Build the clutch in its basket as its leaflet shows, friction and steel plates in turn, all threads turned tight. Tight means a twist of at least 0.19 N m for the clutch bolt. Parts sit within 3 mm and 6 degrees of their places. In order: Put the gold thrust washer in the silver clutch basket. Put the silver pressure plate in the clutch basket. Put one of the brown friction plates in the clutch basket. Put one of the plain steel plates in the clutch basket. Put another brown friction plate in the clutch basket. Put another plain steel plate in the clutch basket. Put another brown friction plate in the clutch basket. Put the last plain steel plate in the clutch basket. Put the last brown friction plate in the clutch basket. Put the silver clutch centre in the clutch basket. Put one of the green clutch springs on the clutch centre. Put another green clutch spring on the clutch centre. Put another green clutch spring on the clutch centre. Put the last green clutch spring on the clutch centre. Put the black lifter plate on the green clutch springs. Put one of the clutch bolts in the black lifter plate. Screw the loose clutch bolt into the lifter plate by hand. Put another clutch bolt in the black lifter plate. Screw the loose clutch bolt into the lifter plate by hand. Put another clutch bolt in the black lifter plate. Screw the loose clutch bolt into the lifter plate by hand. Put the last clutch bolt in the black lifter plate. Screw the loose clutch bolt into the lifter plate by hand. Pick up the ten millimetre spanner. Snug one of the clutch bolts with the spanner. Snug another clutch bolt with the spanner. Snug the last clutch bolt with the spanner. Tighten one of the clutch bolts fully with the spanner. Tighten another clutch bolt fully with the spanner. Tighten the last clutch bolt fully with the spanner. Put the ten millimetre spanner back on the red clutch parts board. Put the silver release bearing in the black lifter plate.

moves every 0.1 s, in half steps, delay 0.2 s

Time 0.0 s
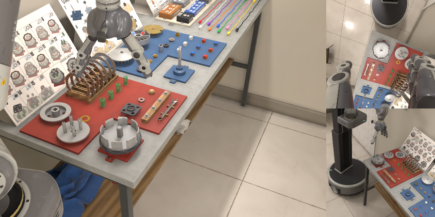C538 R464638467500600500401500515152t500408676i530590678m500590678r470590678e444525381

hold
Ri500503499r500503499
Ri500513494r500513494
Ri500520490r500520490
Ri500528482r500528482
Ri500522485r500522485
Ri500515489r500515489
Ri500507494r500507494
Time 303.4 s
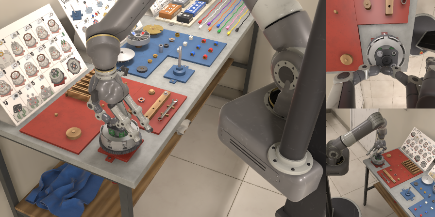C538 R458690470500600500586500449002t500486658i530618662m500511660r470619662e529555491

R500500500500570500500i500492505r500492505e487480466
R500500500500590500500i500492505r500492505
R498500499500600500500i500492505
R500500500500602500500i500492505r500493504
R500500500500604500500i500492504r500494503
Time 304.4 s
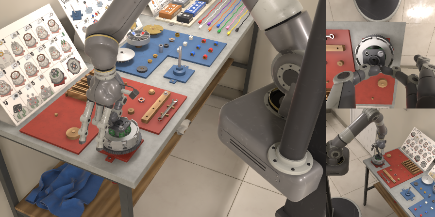C538 R457690470500600500443500418002t500486658i530597675m500511661r470599674e524547476

R500500500499606502500
R500500500500606503500
R500500500500606500500
R500500500500606500500
R502500501500606500500
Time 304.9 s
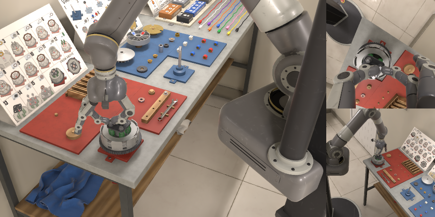C538 R457690471500600500400500508002t500486658i530595676m500511661r470595676e521544466

R502500501500606500500
R500500500502606501500
R500500500502608501500
R501500498500608500500
R501500498500606500500
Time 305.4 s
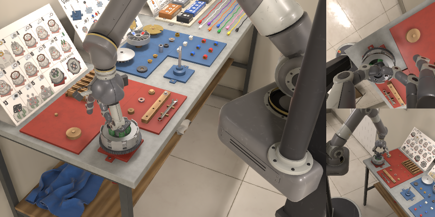C538 R458690471500600500457500590002t500486659i530595676m500511661r470595676e517543456

R500500500500606500500
R500500500502606501500
R500500500502606501500
R501500498500606500500
R501500498500606500500
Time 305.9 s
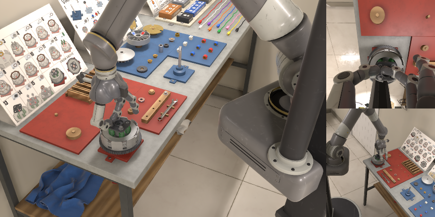C538 R458690471500600500557500582002t500486659i530595676m500511661r470595676e514543445

R500500500501606498500
R500500500501606498500
R500500500500606500500t500520486m500469476
R500500500500592500500t500510494m500483490
R500500500500570500500t500499500m500499500
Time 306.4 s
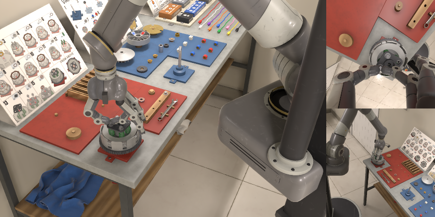C538 R458690470500600500600500492002t500486659i530595676m500511661r470595676e510546432

R500500500500542500500t500498500m500501500
Rt500497500m500503500
R500500500501502498500t500495500m500505500
Ri500510495m500505500r500510495
Rt500498499i500519489r500516491
